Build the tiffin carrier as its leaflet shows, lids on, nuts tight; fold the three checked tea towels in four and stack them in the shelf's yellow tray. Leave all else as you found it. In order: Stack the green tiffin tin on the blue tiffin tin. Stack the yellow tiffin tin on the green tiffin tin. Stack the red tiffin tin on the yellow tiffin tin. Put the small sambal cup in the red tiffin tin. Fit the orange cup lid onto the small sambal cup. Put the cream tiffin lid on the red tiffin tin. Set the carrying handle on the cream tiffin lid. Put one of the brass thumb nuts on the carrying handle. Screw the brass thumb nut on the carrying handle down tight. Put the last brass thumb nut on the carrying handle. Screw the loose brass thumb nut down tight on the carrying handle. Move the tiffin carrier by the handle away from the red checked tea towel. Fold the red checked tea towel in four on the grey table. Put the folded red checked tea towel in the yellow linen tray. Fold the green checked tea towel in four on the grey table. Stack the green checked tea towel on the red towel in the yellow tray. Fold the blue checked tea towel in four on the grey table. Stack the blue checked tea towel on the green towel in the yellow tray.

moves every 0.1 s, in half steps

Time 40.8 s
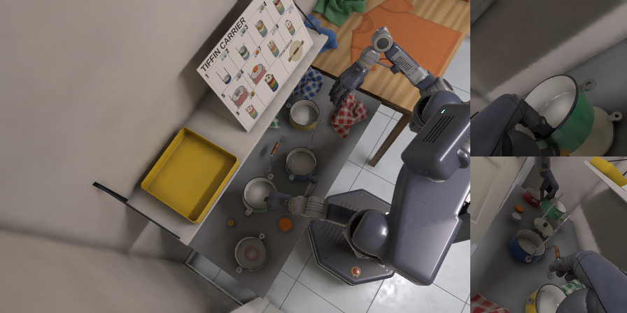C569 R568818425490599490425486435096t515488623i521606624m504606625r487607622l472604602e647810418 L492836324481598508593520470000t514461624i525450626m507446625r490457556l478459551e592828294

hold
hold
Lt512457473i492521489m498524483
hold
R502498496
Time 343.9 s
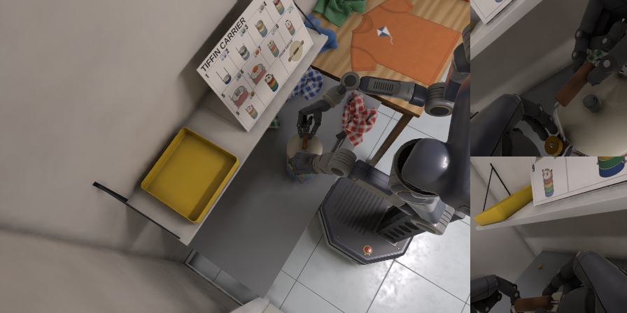C569 R523796375478544413403500524006t515532625i515561626m507544567r490542559l479540554e635781395 L520807349501600500594500466028t516474624i524432626m506432625r490460564l479460555e608772297

L503500500500430500500r500500502
L503498500500426500500l500500502
L500498500500426500500r500500501
L499498499500426500500
L501498499500426500500l500500501
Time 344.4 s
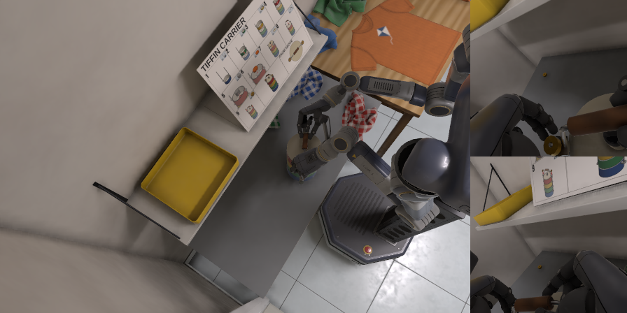C569 R523796376478544413403500524006t515532625i515561626m507544567r490542559l479540554e635781395 L520807350500600500595499533028t515474624i524432626m506432625r490460566l479461558e596777302

L501498499500432500500
L500498497500458500500
hold
L504500499499498499500
Lt500496500i500505500m500504500
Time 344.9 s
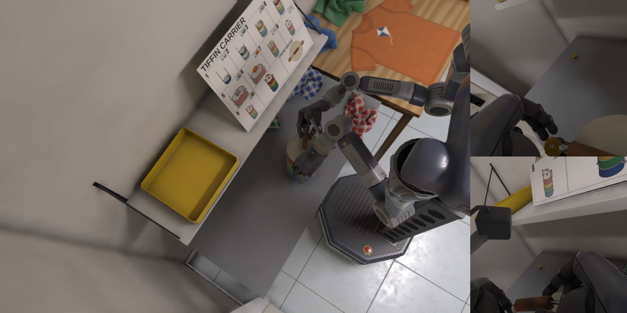C569 R523796376478544413403500524006t515532625i515561626m507544567r490542559l479540554e635781395 L520807349500600500579500562028t515474624i524432626m506432625r490460566l478462559e583780304

Lt500495500i500506500m500510500
Li500506500m500505500
Lt500501500i500506500m500505500
Lt501496499i499502499m500501499
Lt501489497i499504498m500504498r500500498l501499499
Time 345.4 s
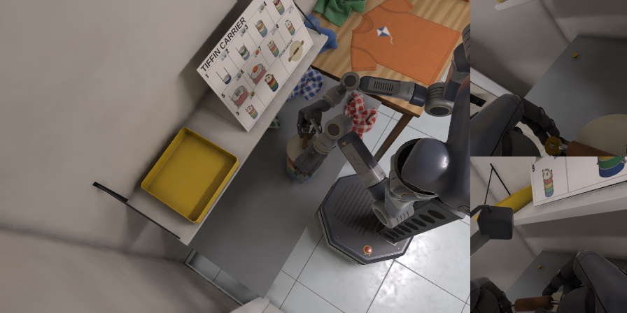C569 R523796376478544413403500524006t515532625i515561626m507544567r490542559l479540554e635781395 L520807349500600500579500561019t515472624i524438626m506439625r490460566l478462559e583780304

L503500500501504501500t502486496i499504498m500504498r500500497l501499497
L503500500501520501500i499505498
L501498499500538500500t502489497i499506498m500505498r500500497l501500497
L501498499500548500500i499507498r500500497
L501498499500550500500t500489497l500500498
